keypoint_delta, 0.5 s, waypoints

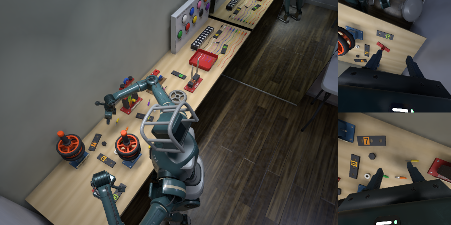R -440 1353 930, -24 97 -1, 0 1 100, 66. L -314 1143 352, -12 99 6, -44 0 -90, 66. Base. Camera 1521, -1 81 59, 100 1 0

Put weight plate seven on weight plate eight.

R500500500 B481492543
